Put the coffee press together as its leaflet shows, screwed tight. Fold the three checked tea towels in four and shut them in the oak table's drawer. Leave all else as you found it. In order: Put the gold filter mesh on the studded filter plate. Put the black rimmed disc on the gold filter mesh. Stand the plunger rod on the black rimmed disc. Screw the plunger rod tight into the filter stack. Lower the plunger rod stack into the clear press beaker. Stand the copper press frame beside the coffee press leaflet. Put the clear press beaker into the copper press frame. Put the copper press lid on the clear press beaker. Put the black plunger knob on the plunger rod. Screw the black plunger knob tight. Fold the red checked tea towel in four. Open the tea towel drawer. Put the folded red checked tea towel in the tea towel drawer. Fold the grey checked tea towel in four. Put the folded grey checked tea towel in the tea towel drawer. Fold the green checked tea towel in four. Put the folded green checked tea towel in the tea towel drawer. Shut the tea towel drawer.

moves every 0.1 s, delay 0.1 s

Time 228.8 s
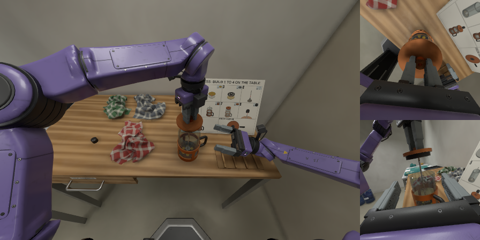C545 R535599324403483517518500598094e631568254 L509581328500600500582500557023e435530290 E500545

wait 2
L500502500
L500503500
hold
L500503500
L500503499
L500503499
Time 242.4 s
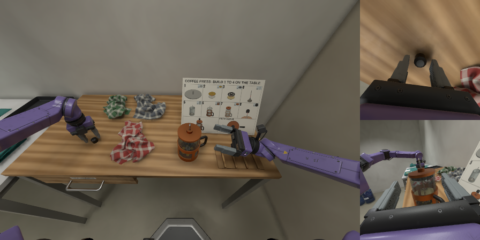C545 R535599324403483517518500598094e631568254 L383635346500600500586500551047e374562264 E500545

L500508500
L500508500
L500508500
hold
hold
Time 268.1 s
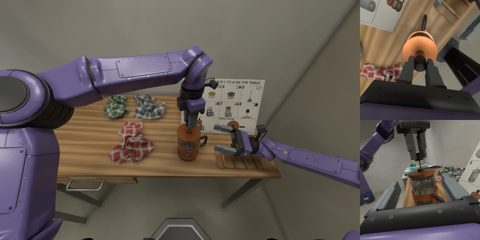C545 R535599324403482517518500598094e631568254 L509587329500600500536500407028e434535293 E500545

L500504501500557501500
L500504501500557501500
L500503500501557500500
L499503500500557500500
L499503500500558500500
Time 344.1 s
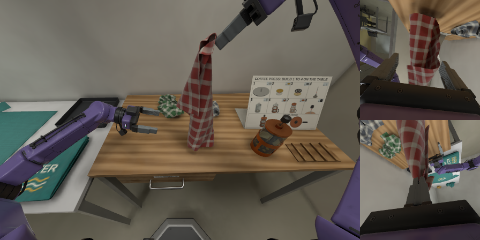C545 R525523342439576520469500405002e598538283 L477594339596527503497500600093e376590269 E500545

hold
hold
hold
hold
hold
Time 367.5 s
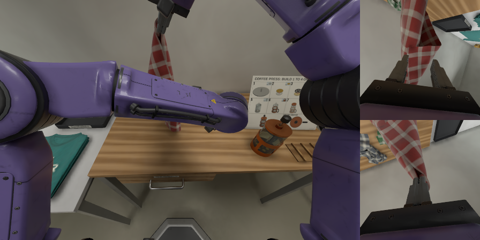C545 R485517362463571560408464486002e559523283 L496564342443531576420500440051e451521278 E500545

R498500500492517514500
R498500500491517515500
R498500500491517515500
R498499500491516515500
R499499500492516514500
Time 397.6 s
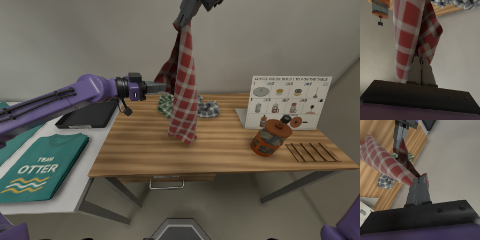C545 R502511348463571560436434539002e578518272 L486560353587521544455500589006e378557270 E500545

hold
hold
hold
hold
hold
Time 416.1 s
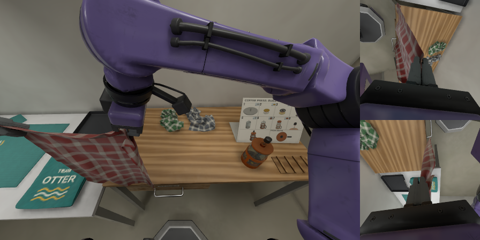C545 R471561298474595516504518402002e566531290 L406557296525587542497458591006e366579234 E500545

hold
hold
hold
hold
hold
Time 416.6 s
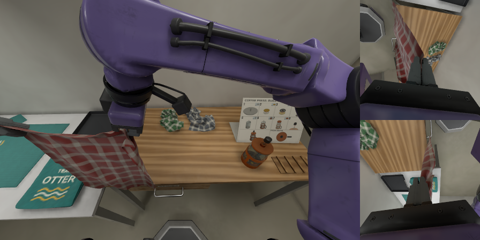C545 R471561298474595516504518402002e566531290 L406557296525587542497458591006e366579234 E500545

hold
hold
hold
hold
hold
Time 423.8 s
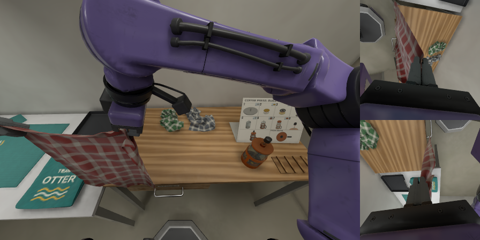C545 R471561298474595516504518402002e566531290 L406557296525587542497458591006e366579234 E500545

R501508492 L500507492
R501511490 L500511489501500500500
R501515488499500500500e503505503 L499514488e501516485
R501517488e503507504 L500517488502500500500
R501519491 L500519491
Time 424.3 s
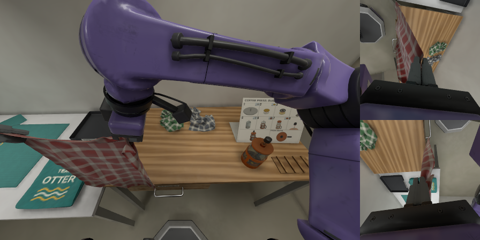C545 R471564295474595516504518402002e567531290 L406560293525587543497457590006e366583231 E500545

R501521494 L500521495
R500524498498500500500 L500523499e504516487
R500525502 L500525502499500500500
R500523505497500500500 L500523505498500500500
R500519507497500500500 L500519507497500500500
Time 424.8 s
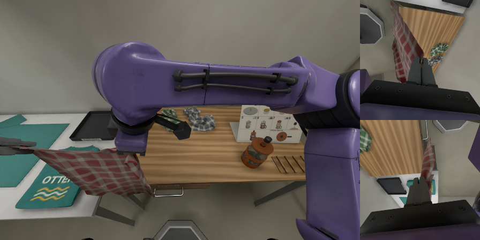C545 R471573292474595514503516401002e568535292 L406569291525587544497456590006e367590225 E500545

R500514512497500501500e501514509 L500513512495500500500
R500509517e501514508 L500508516494500501500
R500505524498500502500e501514508 L499505523493499501500
R500503530e500513507 L499504529493499501500
R499503534498500501500 L499503534494499501500
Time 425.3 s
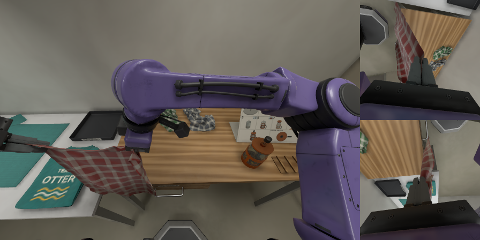C545 R471578298473596511503512401002e569540296 L406574296524590537497463593006e367588227 E500545

R499503536498500501500 L499503536494500501500
R499503536498500502500 L498503536494499501500
R499504535498500502500 L498503535494499501500
R499505532e496513507 L499504533494499502500
R499505530499500502500e495513507 L500505531494500502500
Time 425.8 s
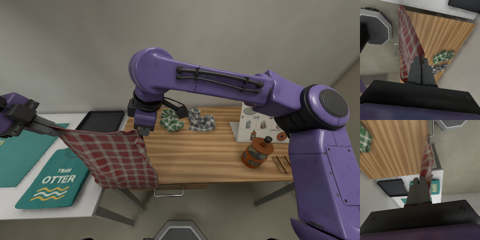C545 R471579311471595508503509400002e568545298 L405575309523593528497472596006e366577236 E500545

R499506529e496514507 L499506529495500501500
R499507529500500502500 L499507528495500501500
R499509528 L499508527495499501500
R499510527501500502500 L499509527494499502500
R499510526501500502500 L499510526495499502500
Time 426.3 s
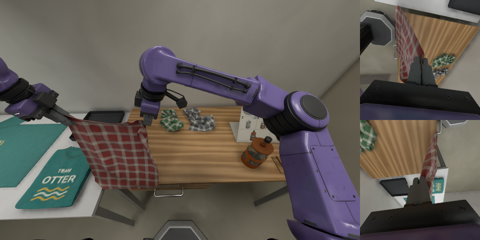C545 R470582326469595506503508400002e566550301 L405578324521596519497482598006e367567246 E500545

R499510525500500502500 L500510525495500502500
R500509522500500502500e497512504 L500509522496500501500
R500508519e496512504 L500508519496500501500
R500507514 L499506514497499501500
R500505509500500501500 L500505509
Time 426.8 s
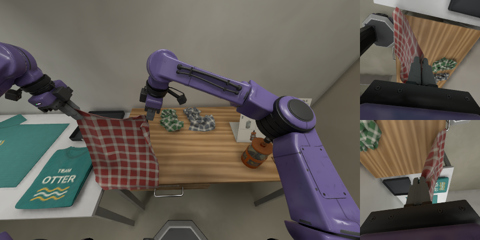C545 R470585336466594507503508400002e564555303 L404582334518598511497490599006e370561255 E500545

R500503504
L500501501500500500500
hold
hold
hold
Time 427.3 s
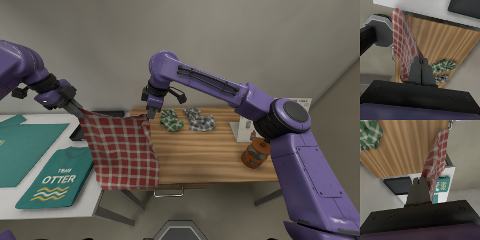C545 R470586339465594507503508400002e564556303 L404583337517598509496491600006e371560257 E500545

hold
hold
hold
hold
R503499499 L504499499
R507497499 L507498499
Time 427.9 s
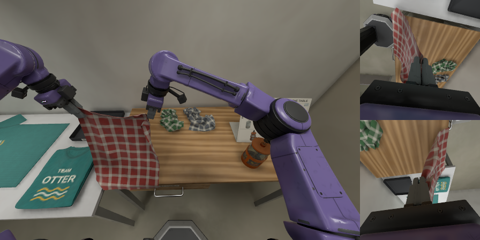C545 R470586339465594507503508400002e564556303 L404583337517598509496491600006e372560257 E500545

R513493499 L514495499
R518490499 L518492499
R520489501 L521491501
R520490502500499499500 L520492502
R517493504 L518495505
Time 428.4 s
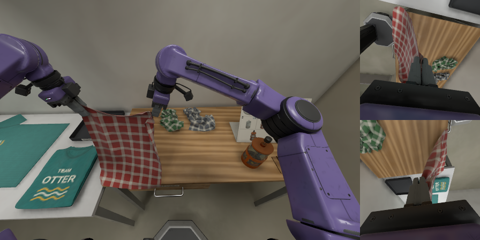C545 R476583339465593507503508400002e568555303 L410580337517598509496491600006e373558258 E500545

R514496507 L514497507
R511499510501500500500 L510500510
R509500513502500500500e504505501 L508501513
R509502516503500500500 L508502516
R508503518503500500500 L508503518
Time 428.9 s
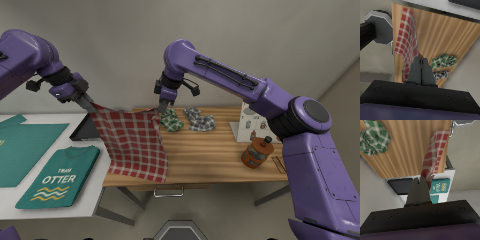C545 R481581342466594508504510401002e572554302 L416579341518598509496492600006e375554262 E500545

R508504520503500500500 L508504519
R508505520 L507505520
R506505517502500500500 L506505517
R504505513 L505504513
R502503508
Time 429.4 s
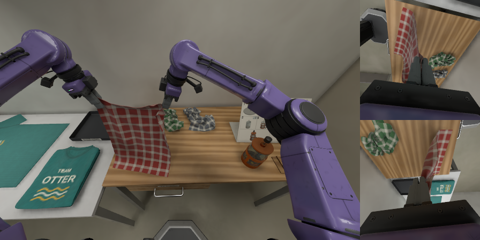C545 R484582350466593511504513401002e572556302 L419580348517598509496492600006e380552269 E500545

R501502503501500500500 L501501502
hold
hold
L500501500
hold
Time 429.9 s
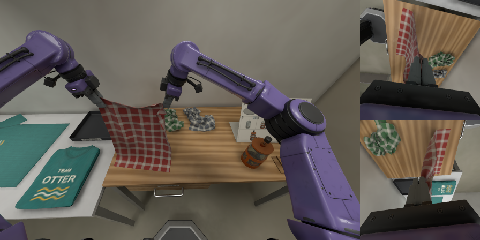C545 R485583352466593512504514401002e572557303 L419581350517598509496491600006e380552270 E500545

hold
hold
hold
hold
hold
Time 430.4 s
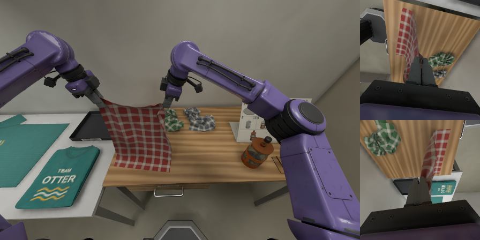C545 R485583352466593512504514401002e572557303 L419581350517598509496491600006e380552270 E500545

hold
hold
hold
hold
hold
hold
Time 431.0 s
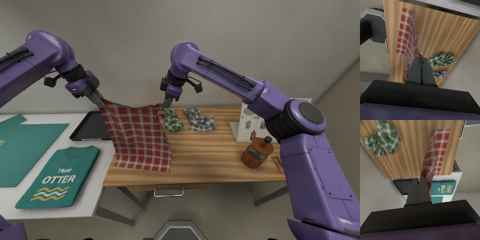C545 R485583352466593512504514401002e572557303 L419581350517598509496491600006e380552270 E500545

hold
hold
hold
hold
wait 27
R499503501 L499503502500501501500
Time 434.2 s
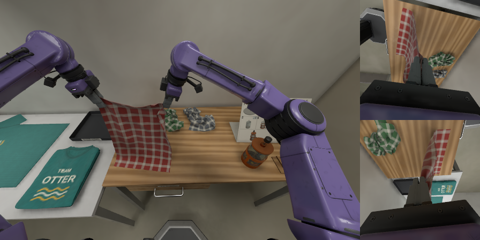C545 R485583352466593512504514401002e572556303 L419581350517598509496491600006e380552270 E500545

R498506502500501500500 L498506506
R497512505501502500500e497508503 L496512512500503500500
R495517509502504500500 L495517519500504500500
R494522512502504500500 L494522524500505500500
R493525514502505501500 L493524527500505501500
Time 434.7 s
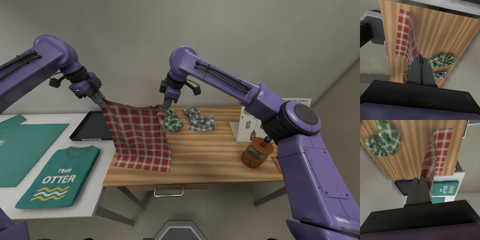C545 R483587354466593514501515401002e571558304 L418584354517598508500492600006e382552272 E500545

R493526514502505500500 L493526527500505500500
R494527515503505500500 L493526527501505500500
R495527516503505500500e494514503 L495527527501505500500e512513520
R496528517503505501500e496515503 L496527527501505501500
R496528517503505501500e495516503 L497528526501504501500
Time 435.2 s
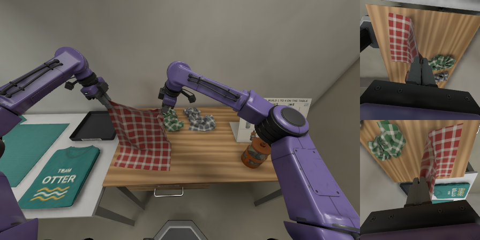C545 R481598361467592520494519402002e568563305 L415595366518598507508492599006e387556281 E500545

R498528518504504500500e494514503 L498528525502503500500
R499528519506502500500 L498527525504502500500
R499527520507501501500 L499527525505501500500
R499528521507500501500 L499527525505500500500
R500528522507500501500 L500527524505500500500
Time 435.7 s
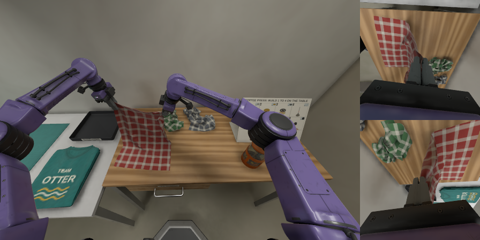C545 R480610369468591527489525404002e566569306 L414607377518598509512489599006e393561288 E500545

R501528524507500500500 L500527523505500499500
R501528524507500500500e494519501 L500527522505500500500
R502525523506500501500 L501526521505500500500
R502523521506500501500 L501523518505500500500
R503518516 L502518513
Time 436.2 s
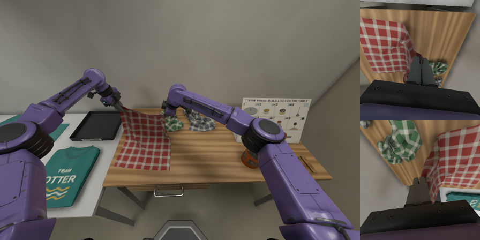C545 R480622379467588535490534406002e563577306 L415619387519597515512482598006e398567294 E500545

R502513511504500500500 L501512509
hold
R500503502 L500503501501500500500
hold
hold
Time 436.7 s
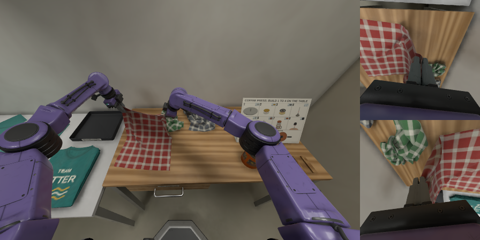C545 R480626383467586539490537408002e562580306 L415623390519597518512480597006e401569296 E500545

hold
hold
hold
hold
R500500497 L499500497500499500500
R499501495499500500500 L499501494502499500500
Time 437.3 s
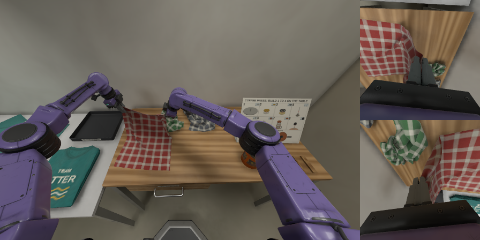C545 R480626383467586539490537408002e562580306 L415623390519596518512479597006e401569296 E500545

R499502491499499499500 L498502487503499499500e475502483
R498504485498499499500 L497504480504498499500e468500476
R497505480498498498500 L497505474505498499500e463502468
R497506476497498498500 L497507470507497499500
R499508474497499497500 L498509468507498499500
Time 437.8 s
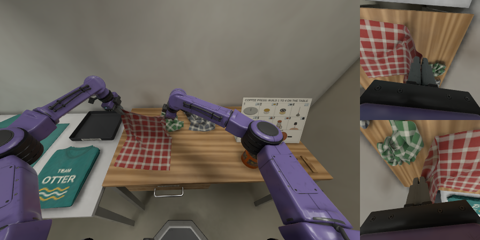C545 R480626378467587537491536407002e564579306 L414623384519595523509475596006e391569288 E500545

R500510474496500497500 L499511468507498499500
R501513473495500497500 L502514469507499499500
R502515472494500497500e507503499 L503516469507499500500
R504517471493501497500e508505499 L504519469507500500500e479509466
R505519471493501497500 L505520470507500501500e481511466
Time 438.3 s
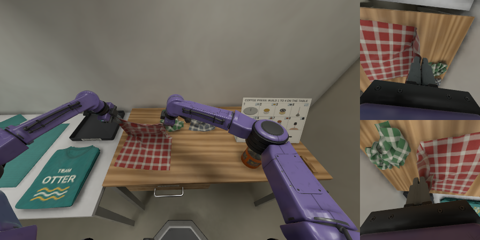C545 R480631367471590531493531405002e567578306 L414628371519592534506464593006e377571273 E500545

R505521471493501497500 L505522470507500501500
R505520471493501497500 L505522471507500501500
R504520471494501497500 L504521472508500500500
R503520472494501496500 L503521472507500500500
R503521473494500496500e500505500 L502522473508500499500
